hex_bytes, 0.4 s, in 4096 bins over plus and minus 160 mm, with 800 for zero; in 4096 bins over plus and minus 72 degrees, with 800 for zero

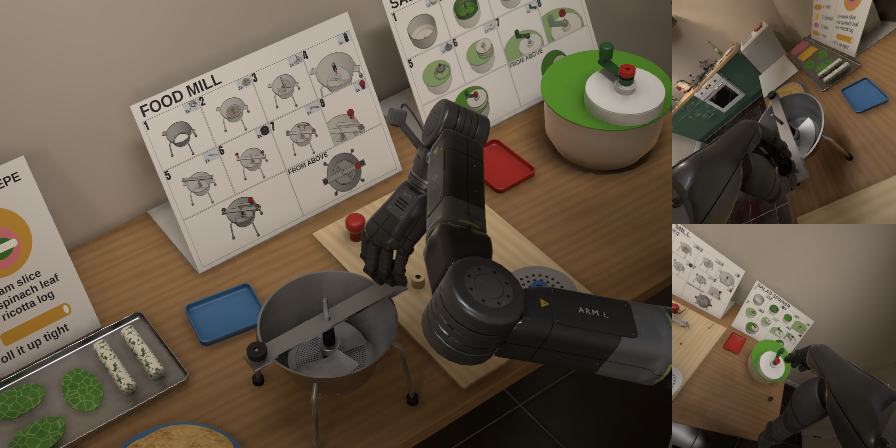R 459 907 1307, 0 100 0, -41 0 91, 96, tips 15 -12 123, 21 106 124, 4 106 125, -13 107 122, -28 104 102. L 9 1146 1091, 0 100 0, 79 0 61, 21, tips 16 -29 124, 22 -64 125, 4 -65 125, -12 -59 122, -28 -61 110. Base. Camera 1350, -4 70 72, 100 6 0

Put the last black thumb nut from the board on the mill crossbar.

8008008008008008000008008008008008008008008008008008008008008008007F87F7814800800800EF8800800800800800800800800800800800800800800800800800800
